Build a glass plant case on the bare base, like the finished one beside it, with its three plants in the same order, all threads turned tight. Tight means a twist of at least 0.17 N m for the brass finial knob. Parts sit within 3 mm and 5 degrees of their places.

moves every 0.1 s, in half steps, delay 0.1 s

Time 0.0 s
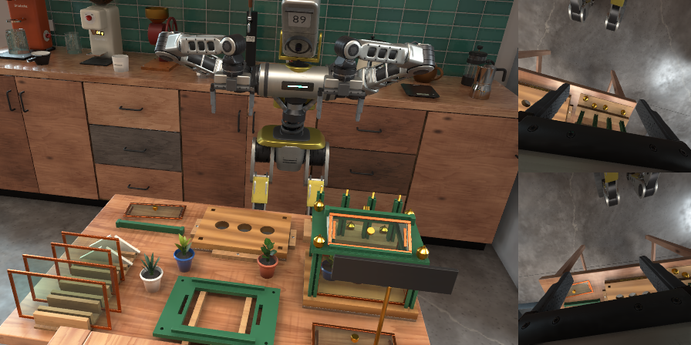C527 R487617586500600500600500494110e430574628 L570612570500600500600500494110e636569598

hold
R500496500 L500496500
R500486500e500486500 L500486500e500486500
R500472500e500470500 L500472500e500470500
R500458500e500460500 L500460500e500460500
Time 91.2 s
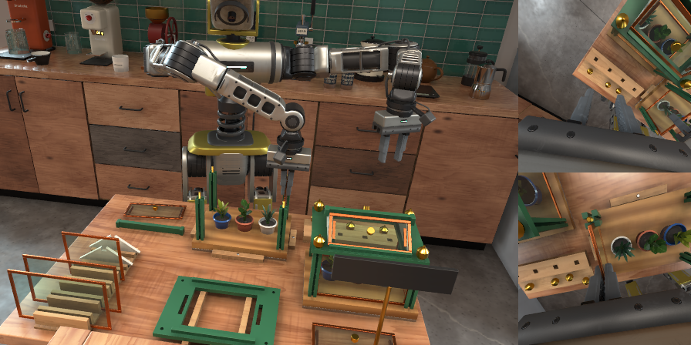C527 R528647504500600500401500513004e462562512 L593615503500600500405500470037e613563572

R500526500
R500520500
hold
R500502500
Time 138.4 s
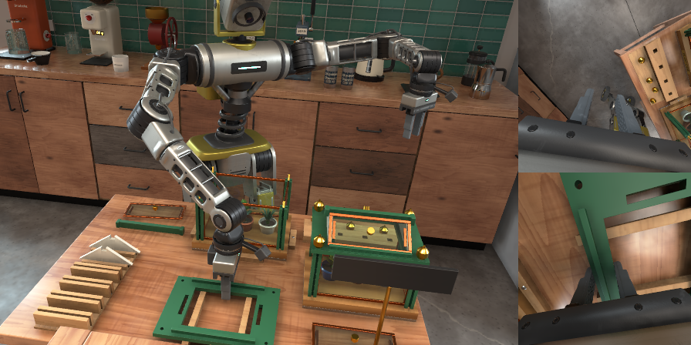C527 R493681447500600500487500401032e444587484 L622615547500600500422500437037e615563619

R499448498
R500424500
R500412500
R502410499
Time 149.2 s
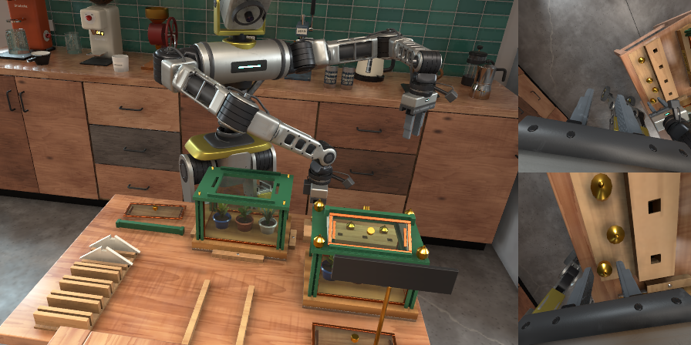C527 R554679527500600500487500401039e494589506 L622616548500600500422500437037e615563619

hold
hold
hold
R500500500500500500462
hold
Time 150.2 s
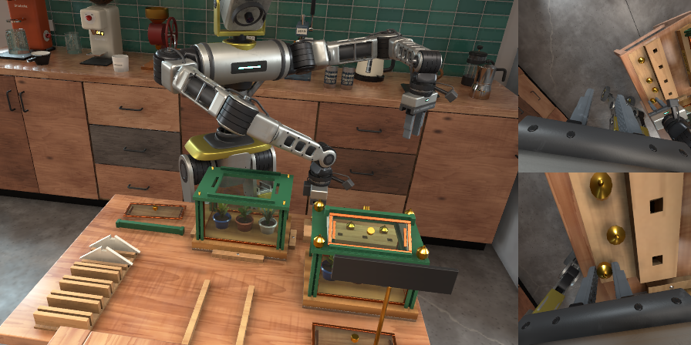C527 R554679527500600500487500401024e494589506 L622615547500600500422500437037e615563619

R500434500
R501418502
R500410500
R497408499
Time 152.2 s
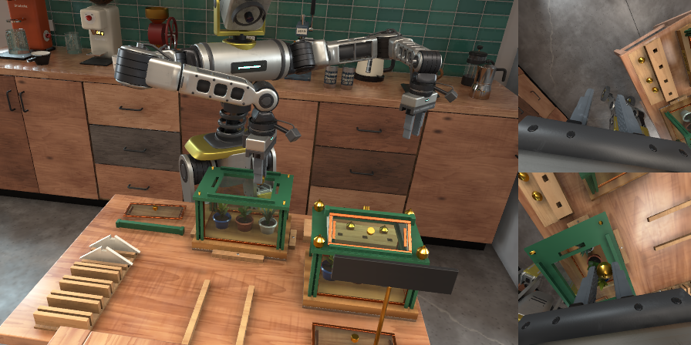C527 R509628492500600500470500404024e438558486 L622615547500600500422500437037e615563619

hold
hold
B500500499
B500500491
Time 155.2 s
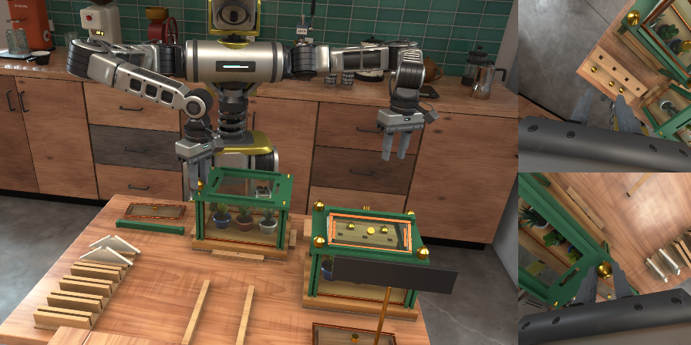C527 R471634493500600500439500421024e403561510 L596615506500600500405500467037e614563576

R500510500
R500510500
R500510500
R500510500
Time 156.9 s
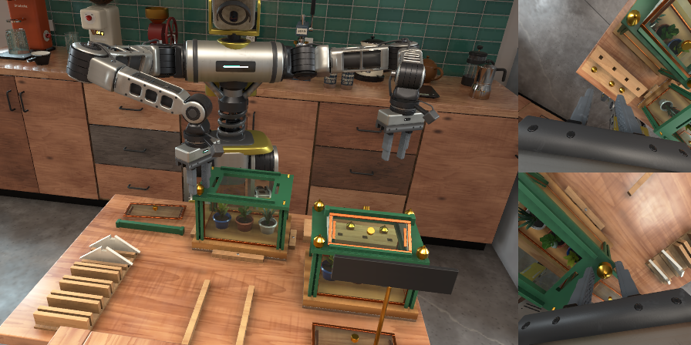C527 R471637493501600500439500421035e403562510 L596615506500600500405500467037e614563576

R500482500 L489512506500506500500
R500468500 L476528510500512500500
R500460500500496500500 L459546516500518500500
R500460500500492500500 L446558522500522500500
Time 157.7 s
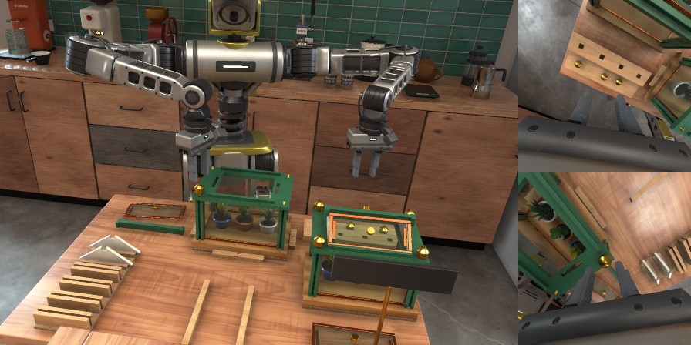C527 R471628493501600500453500412035e402559511 L578636514501600500400501495037e614568574

R500500500500464500500 L448578522499522503500e493510473
R500500500500464500500 L458580518499518503500
R500500500500464500500 L468584513500514500500
R500502500500464500500 L474584511500510500500
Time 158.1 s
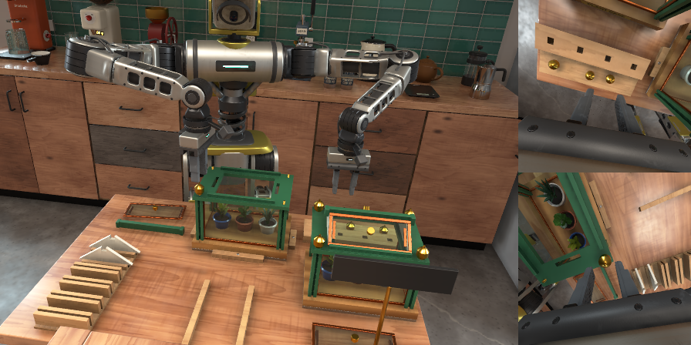C527 R471628493501600500478500402035e402560511 L568654518500600500400500510037e613571567

R500502500500464500500 L483578506500506500500
R500500500498464501500e500502500 L491566503498504501500e492534482
R500500500498464501500 L496548501
R500500500500464500500 L500530500
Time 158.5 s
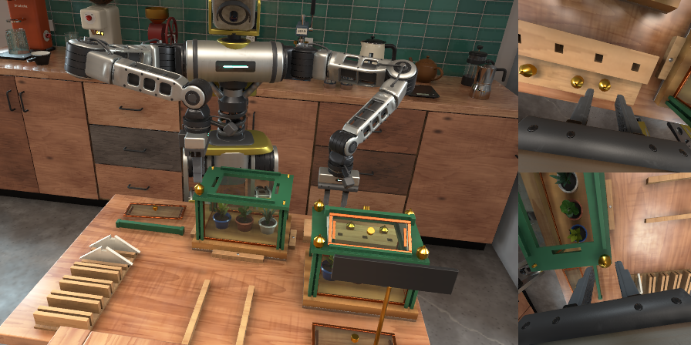C527 R471628493500600499505499400035e402561511 L566669519500600500401500513037e611577562

R500500500500464500500 L502512499500500500500
R499500498500464500500e502498499 L500502500
R500500500500464500500
R500500500500464500500
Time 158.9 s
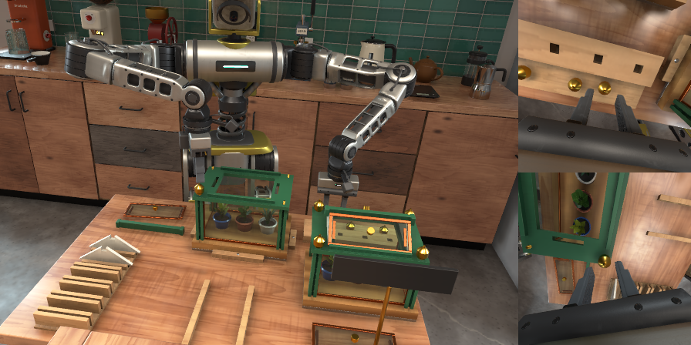C527 R471628493501600500532499405035e402561511 L566670519500600500401500513037e610578562

R500500500500464500500
R500500500500466500500
R500500500500466500500 L500500500
R500500500500464500500
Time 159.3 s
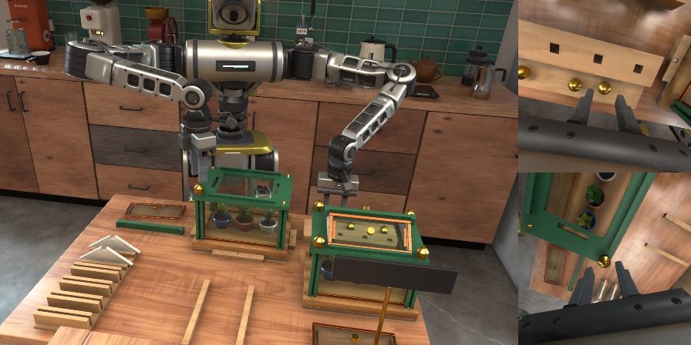C527 R471628493501600500556499417035e401562511 L566670519500600500401500513037e610578562

R500500500500464500500
R500500500500464500500
R500500500500464500500
R500500500500466500500
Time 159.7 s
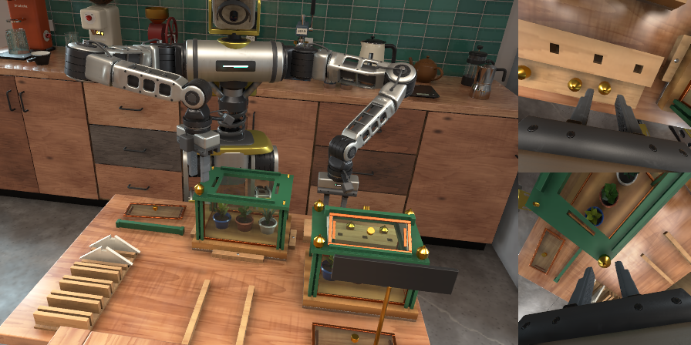C527 R471628493501600500577499436035e401562511 L566670519500600500401500513037e610578562

R500500500500470500500e503492501
R500500500501474502500
R500500500498482501500
R500500500500490500500
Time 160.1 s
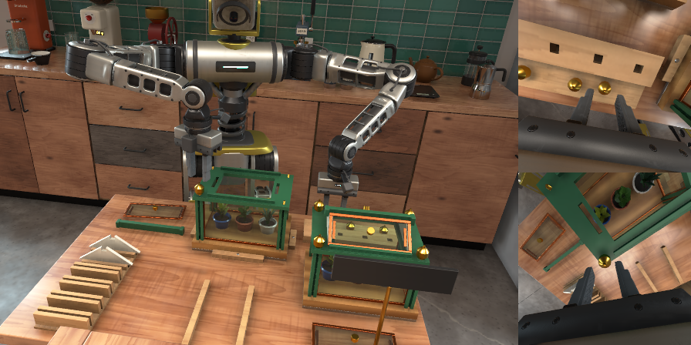C527 R471628493500600500588499452035e402562511 L566670519500600500401500513037e610578562

R500500500500496500500
hold
hold
hold
R500512500 L500512500
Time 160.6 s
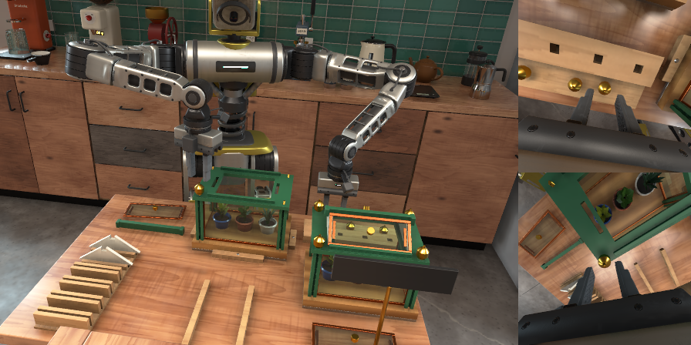C527 R471628493500600500588500453035e402562511 L566670519500600500401500513037e610578562

R500524500 L500524500500502500500
R498534501 L500534500
R497538499 L499538498
R500532500 L500532500
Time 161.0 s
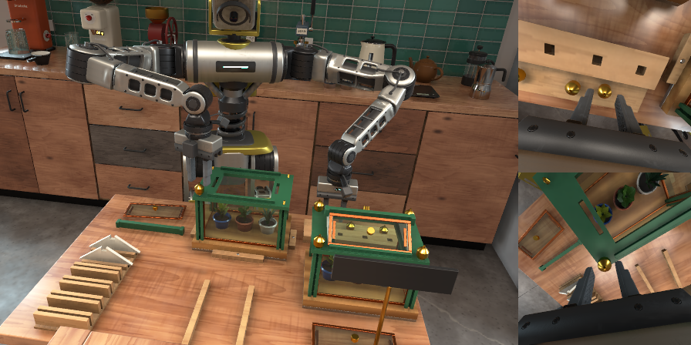C527 R471635493500600500588500453035e402565510 L566677519500600500401500514037e609581560

R502522499 L500520500
R500510500 L500510500
hold
hold
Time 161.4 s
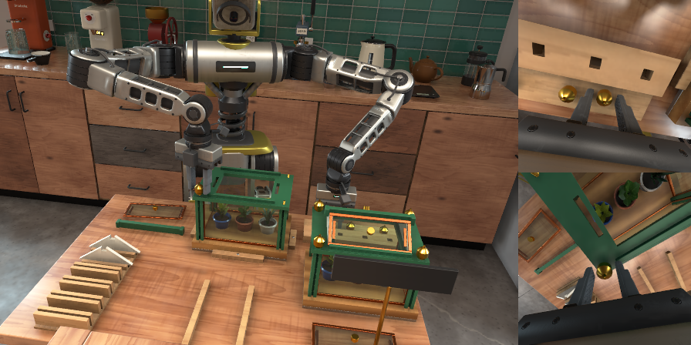C527 R471638493500600500588500453035e402566510 L566680519500600500401500514037e609582559

hold
L500500500500500500464
hold
hold
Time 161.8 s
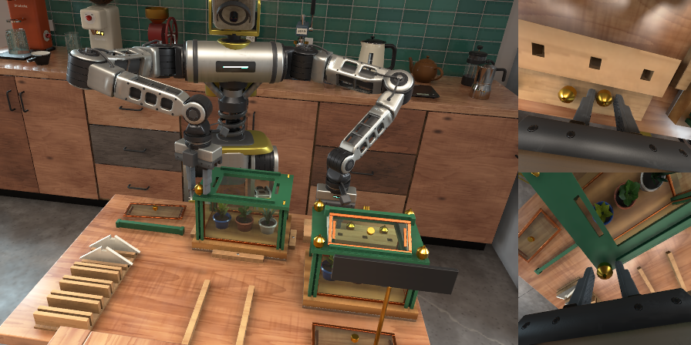C527 R471638493500600500588500453035e402566510 L566680519500600500401500514024e609582559

hold
L500490500
L500472500
L500448500500498500500
L496426499e510466518
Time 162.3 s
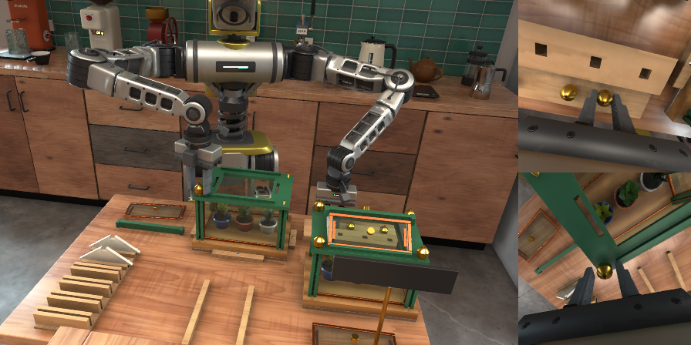C527 R471638493500600500588500453035e402566510 L566676519500600500401500514024e610580561

L485414501500494500500
L476410504502490499500
L466412505502486499500
R500500500500498500500 L454414503500480500500
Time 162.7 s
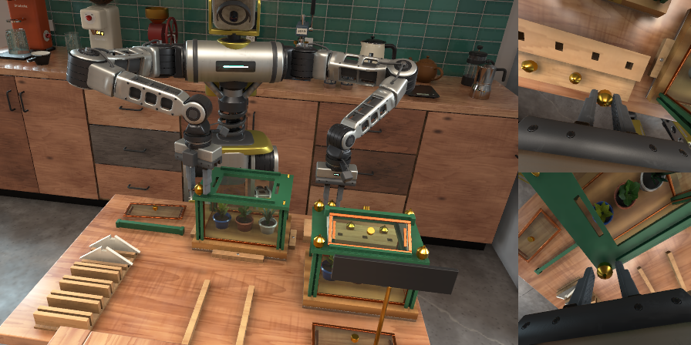C527 R471638493500600500588500453035e402566510 L562657519500600500400500508024e611573564

L442418504500476500500
L432424506500472500500e478464461
L427428508501468502500e472462454
L422430507501466502500e466460450
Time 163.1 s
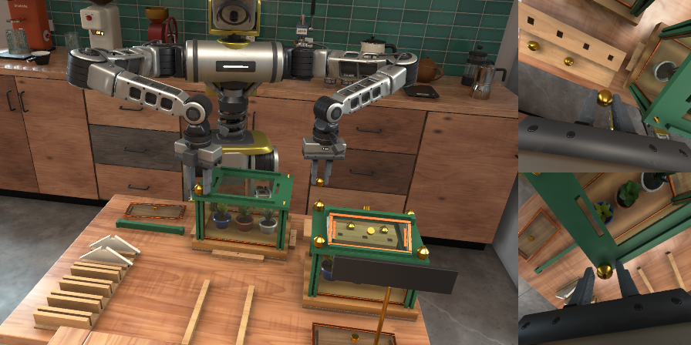C527 R471638493500600500589500454035e402566510 L549640520500600499401500489024e607566557

L425438508500468500500
L435448507502472499500
L449476504501478502500
L467514503501484502500
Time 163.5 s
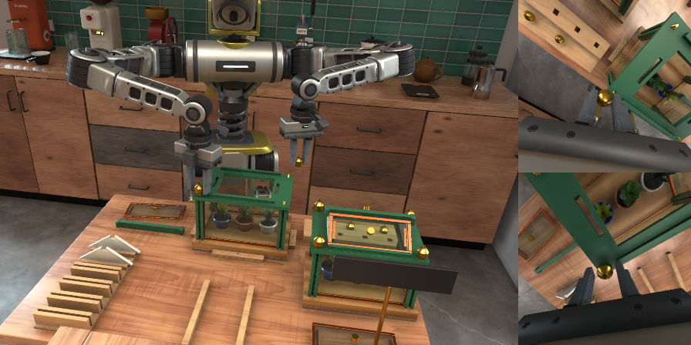C527 R471638493500600500589500454035e402566510 L534627522500600500406500467024e599559547

L482536502
L494536500500498500500
L499524498
hold
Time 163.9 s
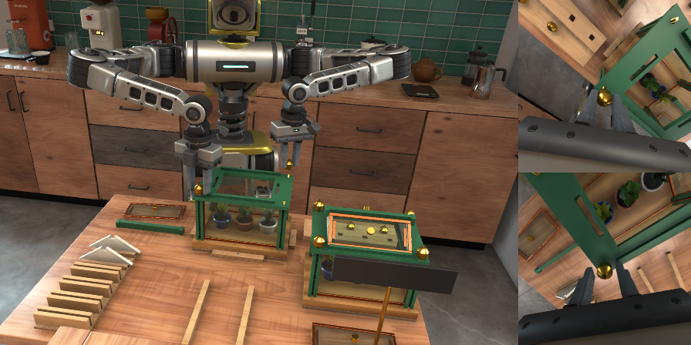C527 R471638493500600500589500454035e402566510 L530634523500600500407500462024e597562543

L500502500
hold
hold
L500502500
L500506500
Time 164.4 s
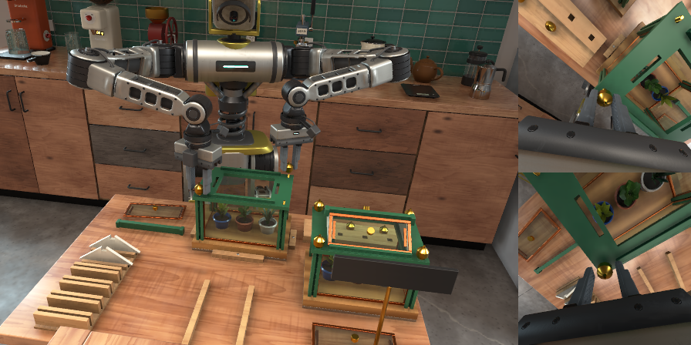C527 R471638493500600500589500454035e402566510 L530634522500600500407500462024e597563543

L500510500
L500510500
L500510500
L500508500
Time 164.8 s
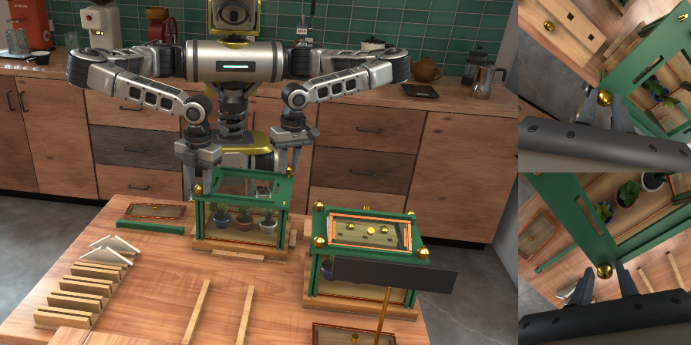C527 R471638493500600500589500454035e402566510 L530637522500600500407500462024e597564543

L500508500
L500506500
hold
L500500500
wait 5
R500500500500500500465
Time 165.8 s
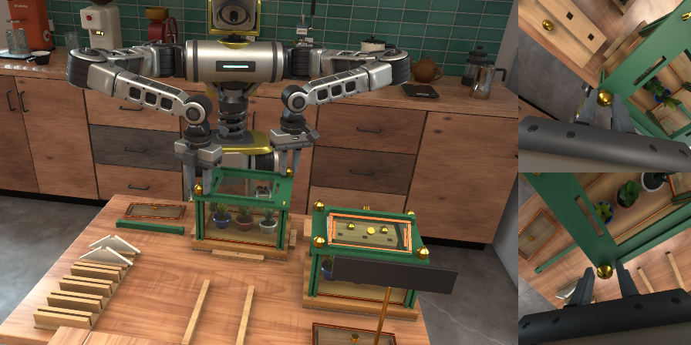C527 R471638493500600500589500454035e402566510 L530638522500600500407500462024e597564543

hold
hold
hold
R500500500500520500500 L500500500500518500500
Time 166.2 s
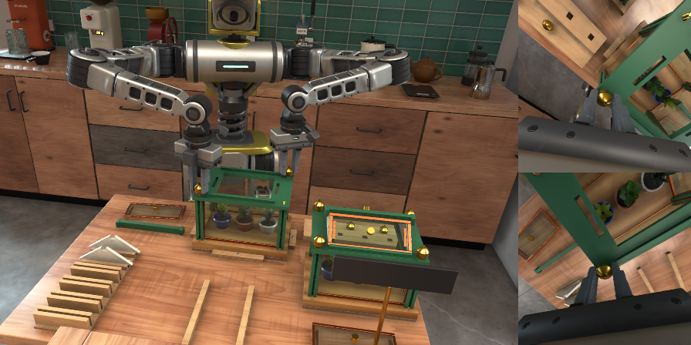C527 R471638493500600500589500454024e402566510 L530638522500600500407500462024e597564543

R500500500500564500500 L500500500500560500500
R500500500500598500500 L500500500500592500500
R500500500500610500500 L500500500500602500500
R500500500500612500500e500494500 L500500500500602500500e500494500
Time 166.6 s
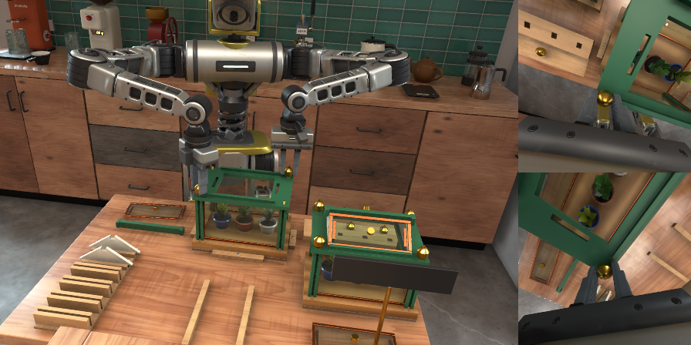C527 R471638493500600500545500411024e402566510 L530638522500600500402500519024e597565543

R500500500500612500500 L500500500500602500500
R500500500500612500500 L500500500500604500500
R500500500500612500500e500496500 L500500500500604500500
R500500500500612500500 L500500500500604500500
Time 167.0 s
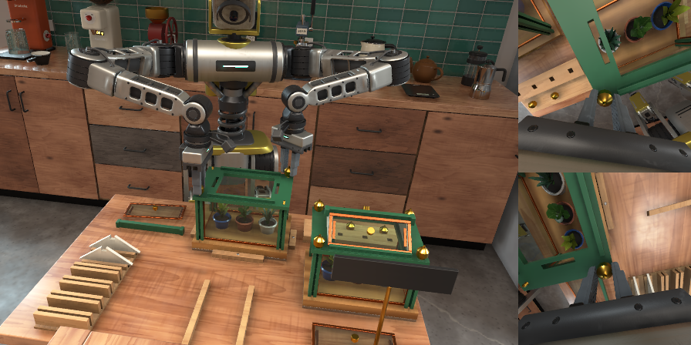C527 R471638493500600500465500406024e403566509 L531638522500600500443500582024e597565543

R500500500500612500500 L500500500500604500500
R500500500500612500500e503492501 L500500500500602500500e500496500
R499500498500612500500 L500500500500602500500
R499500498500610500500 L500498500500604500500
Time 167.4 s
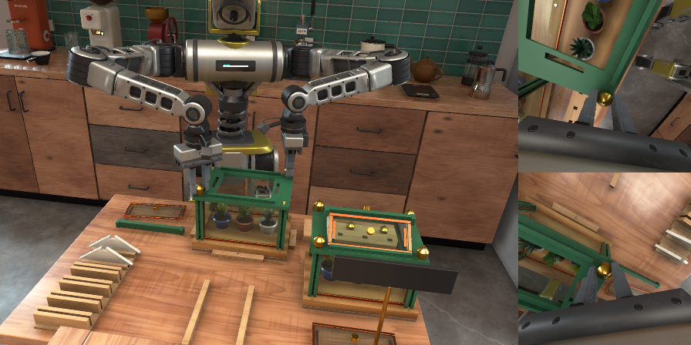C527 R471638493500600500407500463024e403564510 L531638522500600500515500599024e597564543

R499500498500610500500 L500498500500604500500e498494501
R500500500500612500500e504488501 L500498500500604500500
R500500500498612501500 L500498500500604500500
R500498500500612500500 L500498500500604500500
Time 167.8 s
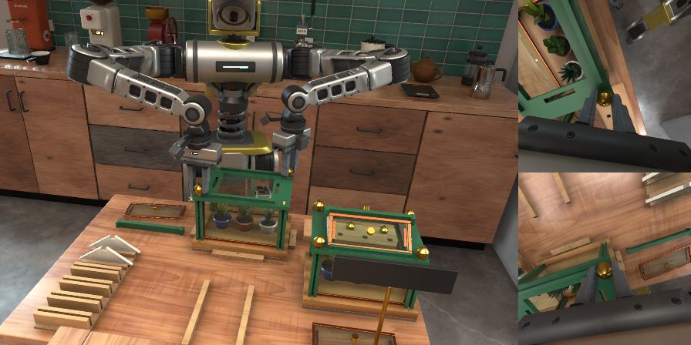C527 R471638493500600500410500544024e403563510 L531638522500600500580500560024e597564543

R500498500500612500500 L500498500500604500500
R500498500500612500500 L498498501500604500500
R500498500500612500500 L500498500500604500500e497494499
R500498500500590500500 L500498500500604500500
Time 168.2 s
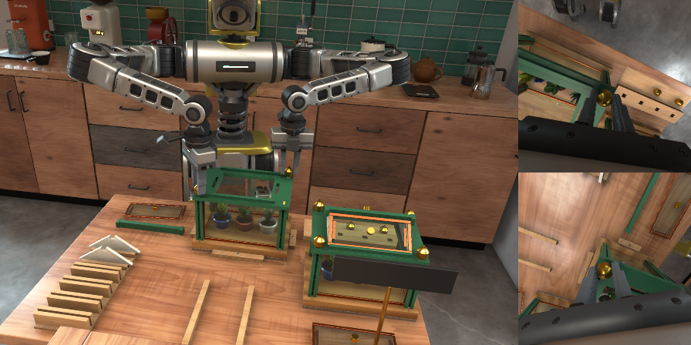C527 R471638493500600500480500598024e403562510 L531638522500600500597500477024e597564543

R500498500500548500500 L500498500500602500500
L500498500500602500500
L500498500500604500500e500498500
L500498500500584500500
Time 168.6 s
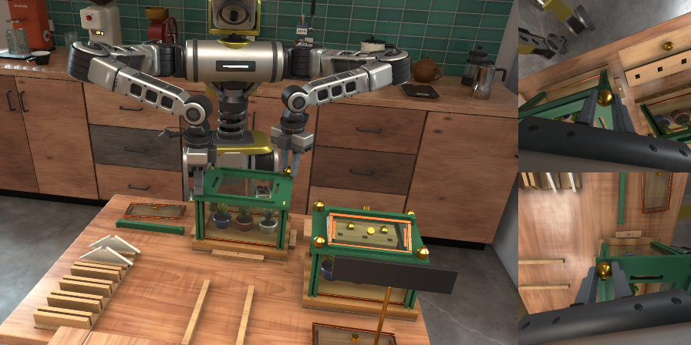C527 R471638493500600500493500600024e404562510 L531638522500600500562500422024e597564543

L500498500500544500500
hold
hold
hold
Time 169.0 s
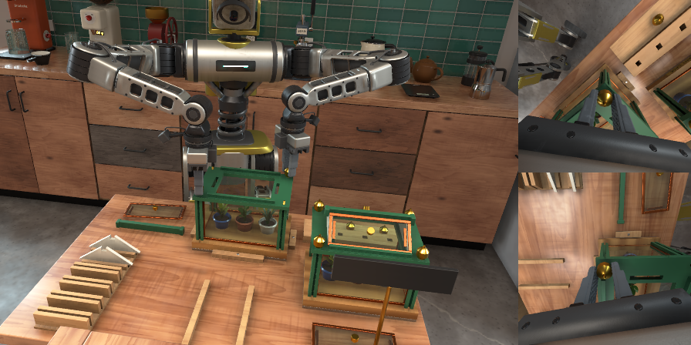C527 R471638493500600500492500600024e404562510 L531638522500600500546500411024e597564543

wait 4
R500496500499500498511 L498498501500502500511
hold
hold
hold
